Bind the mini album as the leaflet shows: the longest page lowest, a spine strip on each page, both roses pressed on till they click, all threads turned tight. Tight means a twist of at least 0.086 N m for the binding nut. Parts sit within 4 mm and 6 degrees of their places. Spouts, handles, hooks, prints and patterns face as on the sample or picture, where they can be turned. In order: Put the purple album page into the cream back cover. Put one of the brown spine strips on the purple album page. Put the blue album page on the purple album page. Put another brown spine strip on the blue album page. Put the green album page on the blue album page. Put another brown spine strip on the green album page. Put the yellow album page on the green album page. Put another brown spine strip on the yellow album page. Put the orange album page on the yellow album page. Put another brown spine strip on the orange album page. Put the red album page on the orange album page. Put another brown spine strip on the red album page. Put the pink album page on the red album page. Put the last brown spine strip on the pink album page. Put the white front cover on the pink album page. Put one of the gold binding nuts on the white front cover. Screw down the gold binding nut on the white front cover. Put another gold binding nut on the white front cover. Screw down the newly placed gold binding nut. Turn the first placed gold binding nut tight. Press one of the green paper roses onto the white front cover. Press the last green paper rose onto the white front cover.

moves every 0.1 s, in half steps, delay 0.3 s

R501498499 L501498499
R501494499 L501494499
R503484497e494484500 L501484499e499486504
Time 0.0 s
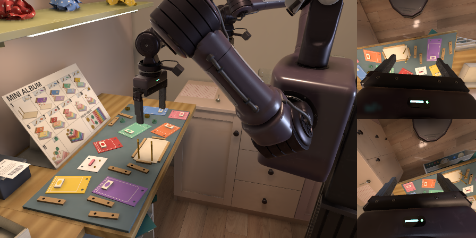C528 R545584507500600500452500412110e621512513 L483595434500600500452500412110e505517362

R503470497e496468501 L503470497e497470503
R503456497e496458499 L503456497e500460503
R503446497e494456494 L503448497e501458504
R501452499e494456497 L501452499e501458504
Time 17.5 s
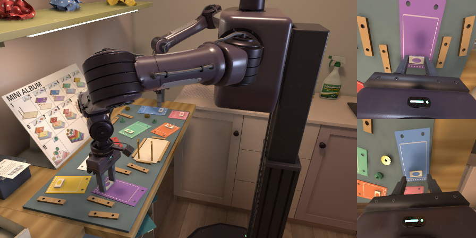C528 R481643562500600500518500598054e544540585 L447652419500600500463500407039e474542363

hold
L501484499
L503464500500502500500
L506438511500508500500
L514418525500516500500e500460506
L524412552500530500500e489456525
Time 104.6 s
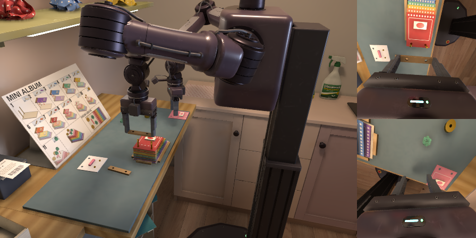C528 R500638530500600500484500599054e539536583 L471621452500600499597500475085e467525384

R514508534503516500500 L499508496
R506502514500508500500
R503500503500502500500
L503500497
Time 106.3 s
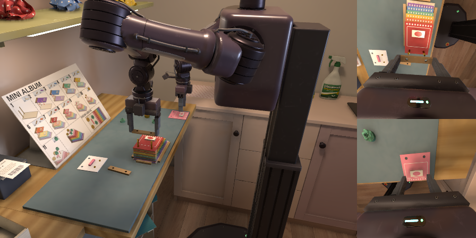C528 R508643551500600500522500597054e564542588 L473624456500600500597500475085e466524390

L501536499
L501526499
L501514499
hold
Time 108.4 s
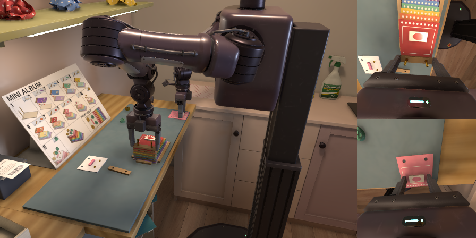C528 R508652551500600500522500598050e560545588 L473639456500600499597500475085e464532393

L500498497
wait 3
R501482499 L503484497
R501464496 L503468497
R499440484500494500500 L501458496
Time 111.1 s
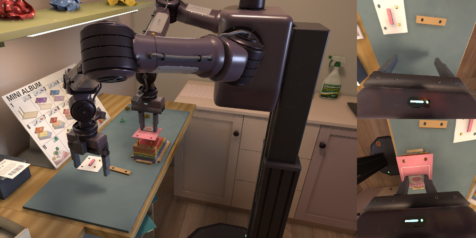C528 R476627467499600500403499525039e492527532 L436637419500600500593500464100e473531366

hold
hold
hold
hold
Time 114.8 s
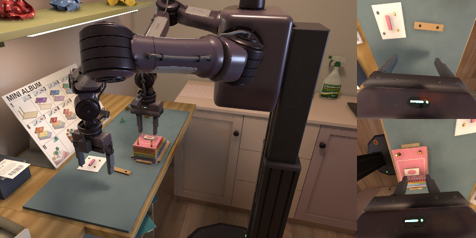C528 R473633476500600500403499526049e494529539 L441639425500600500593500464100e472532369

R458498616500510500500e537486557 L538512541
R458498616500510500500 L521506521
R456498615500512500500 L510502507
R458502616501514501500 L504500501
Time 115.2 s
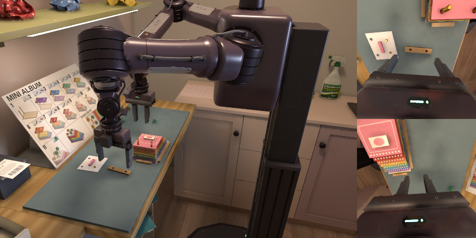C528 R463633502500600500405500532038e502527553 L451643438500600500593500464100e468535377

R456508617501512501500
R456514617500510500500e511526520
R458522616500510500500e504534513
R459530615501508501500e497544506
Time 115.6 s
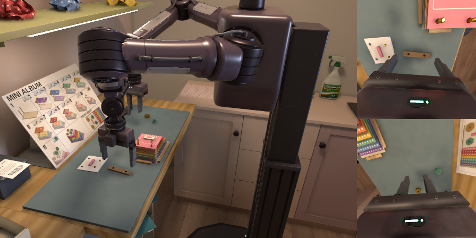C528 R454633524500600500408500540038e508527561 L452643439500600500593500464100e467535377

R459530609501506501500e487544493
R465526598500506500500e480538486
R473518572501504501500
R484512547
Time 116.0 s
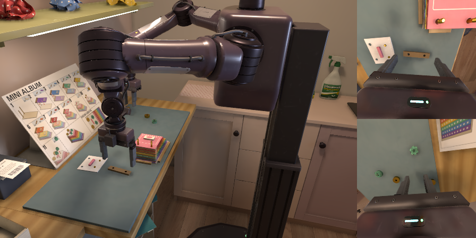C528 R444639550500600500411500546038e510534565 L452643439500600500593500464100e467535377

R493506521
hold
R501498499
R501498499500502500500
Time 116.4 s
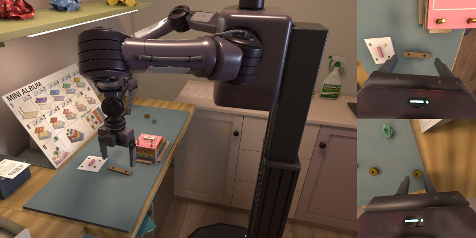C528 R438643565500600500412500548038e507540562 L452643439500600500593500464100e468535377

hold
hold
hold
hold
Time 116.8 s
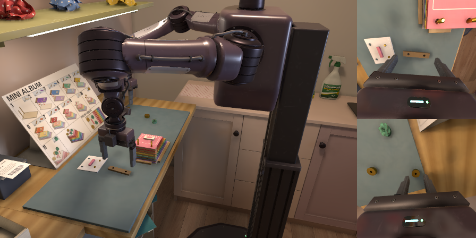C528 R438643565500600500413500548038e506540562 L452643439500600500593500464100e468535377

R504496496
R506496494 L501500496
R504498496
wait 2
L501504499
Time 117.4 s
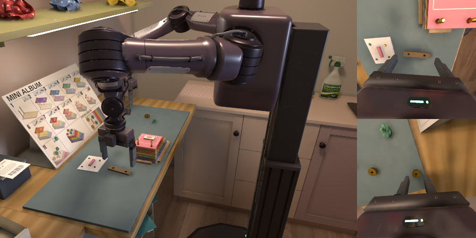C528 R438643565500600500413500549038e507540562 L452643439500600500593500464100e468535377

L501512499
L501524499
L503532500
L503532500
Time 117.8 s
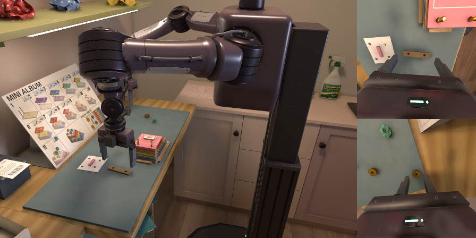C528 R438643565500600500413500549038e506540562 L452644439500600500593500464100e468535377

L501526499
L501516499
L501506499
L503500497500502500500
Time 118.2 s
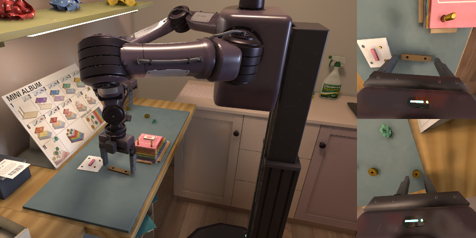C528 R438643565500600500413500549038e506540562 L452650439500600500593500464100e467539379

hold
hold
L503500500500500500474
hold
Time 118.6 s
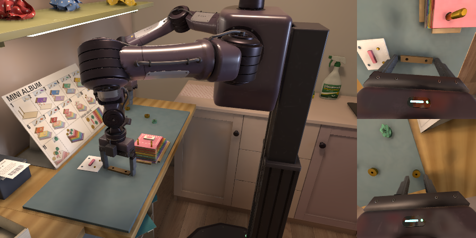C528 R438643565500600500413500549038e507540562 L452652439500600500593500463100e467540379

hold
L501498499
hold
hold
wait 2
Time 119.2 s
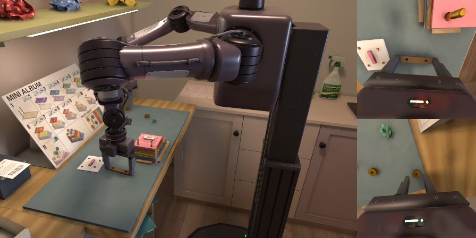C528 R438643565500600500413500549038e506540562 L452653439500600500593500463086e466540379

L501484499
L503466500
L513440507500498500500
L525416517500496500500e504458499
L547404535500492500500e501452516
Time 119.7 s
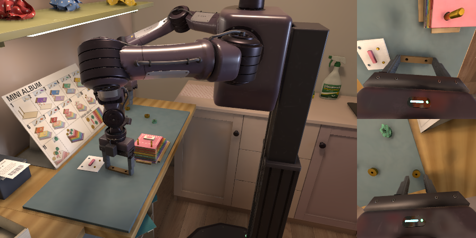C528 R438643565500600500413500549038e506540562 L452651439500600500593500463085e467540379

L566406552500490500500
L575422558499490499500
L571442554499488499500
L551468540e493482541
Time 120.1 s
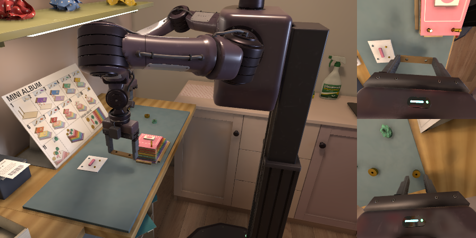C528 R438643565500600500413500549038e506540562 L458635443500600500594501467085e468531378

L530490521500496500500e497484531
L514504508e499488518
L506510500e499496507
L503508497e499500501
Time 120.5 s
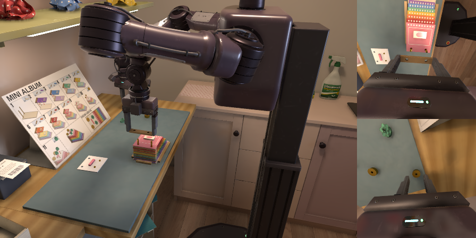C528 R438643565500600500413500549038e506540562 L472621456500600500597500474085e466524388

Le500500503
L501500499
hold
hold
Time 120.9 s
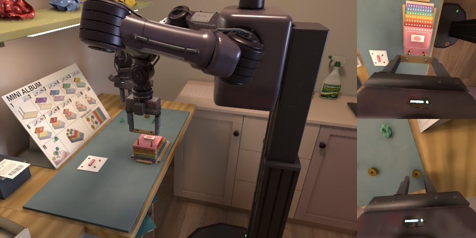C528 R438643565500600500413500548038e506540562 L473623456500600500597500475085e466523390

L501506499
L500514497
L500524497
L501534499
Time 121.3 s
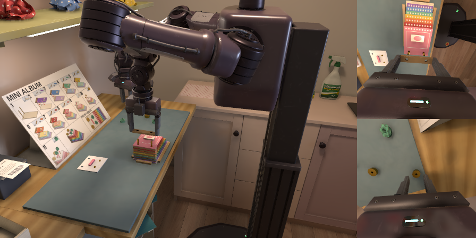C528 R438643565500600500413500549038e506540562 L473624456500600500597500475085e466523390

L501540499
L501540499
L503530497
L503518497
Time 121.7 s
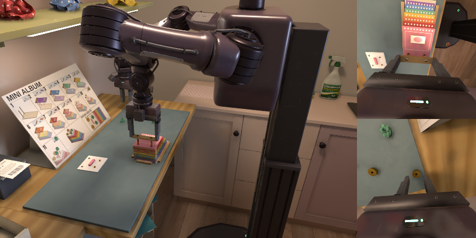C528 R438643565500600500413500549038e506540562 L473630456500600500597500475085e465526391

L501508499
hold
hold
L503498497500498500510
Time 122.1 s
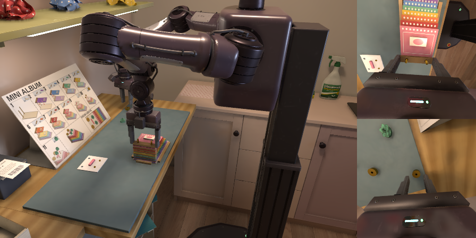C528 R438643565500600500413500549038e506540562 L473636456500600500597500474085e464530392

hold
hold
hold
hold
hold
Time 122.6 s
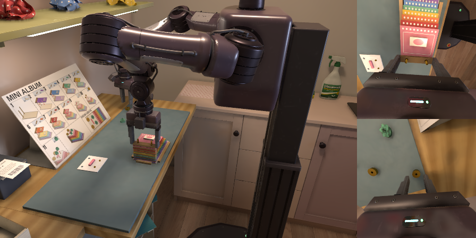C528 R438643565500600500413500549038e506540562 L473636456500600500597500475086e464531392

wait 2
L501484499
L501470499
L499466499500498500500
L494470497500490500460
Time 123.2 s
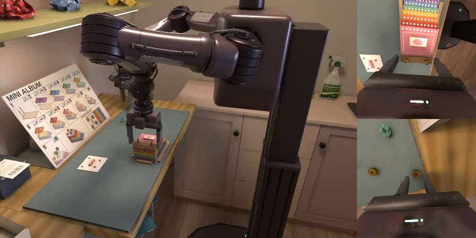C528 R438643565500600500413500549038e506540562 L473636456500600500597500475095e464531392

L475482494500470500460
L449494492500448500460
L422500487500424500500e500510483
L402500484501406501466e500512489
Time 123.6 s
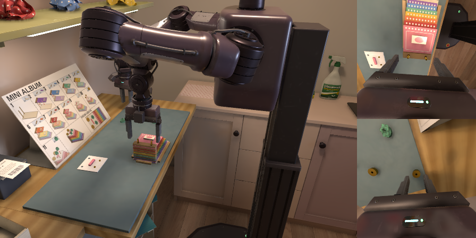C528 R438643565500600500413500549038e506540562 L472629456500600500598500482095e465527390

L391502482501398501500e499516493
L388510482500396500500
L393532483500398500500
L405554484499406501500
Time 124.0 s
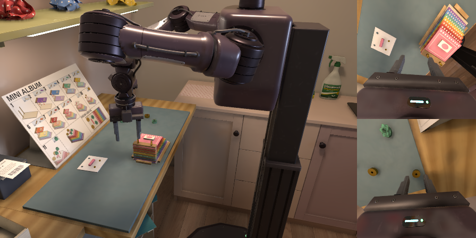C528 R438643565500600500413500549038e506540562 L456629454500600500594500533056e466529387

L428558487500426503500
L453550493500448503500
L479530496501472501500
L494510500501490501500
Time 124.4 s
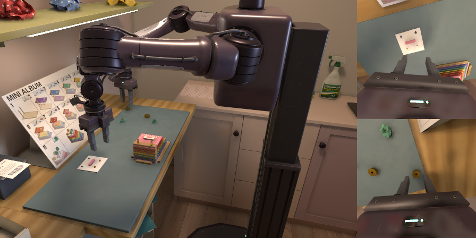C528 R438643565500600500413500549038e507540562 L430638450501600500538500593050e464540391

hold
hold
hold
hold
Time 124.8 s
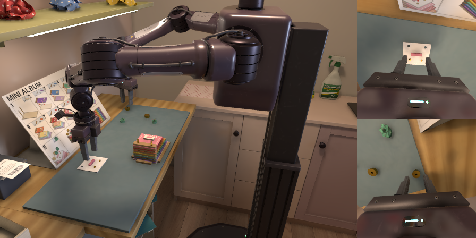C528 R438643565500600500413500548038e507540562 L425643449500600500520500598050e463543393

L503504497
L503512497
L503524497
L503532497
L501530499
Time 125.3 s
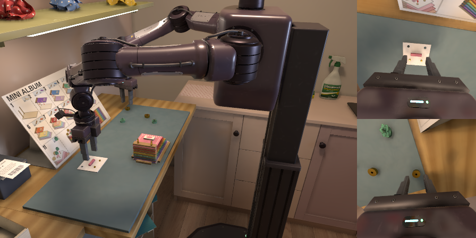C528 R438643565500600500413500549038e507540562 L425644449500600500520500598050e463543393

L503524500
L504514499
hold
hold
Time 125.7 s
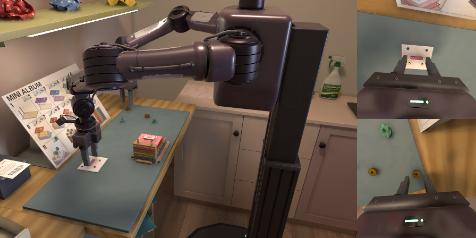C528 R438643565500600500413500549038e507540562 L425651449500600500520500598050e463547395

L501498499500500500474
hold
hold
hold
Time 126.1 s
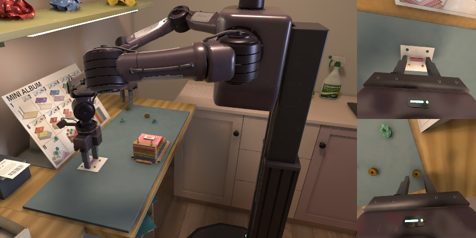C528 R438643565500600500413500549038e507540562 L425652449500600500520500598050e463548395

hold
hold
hold
hold
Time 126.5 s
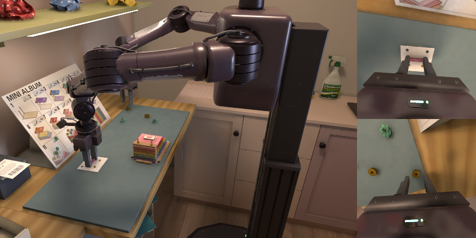C528 R438643565500600500413500549038e507540562 L425652449500600500520500598035e463548395

L501484499
L504466499
L516438501500488500500
L534418506500472500500e503460480
L559410511500448500500e504446479
L585418517499426499500e506444486
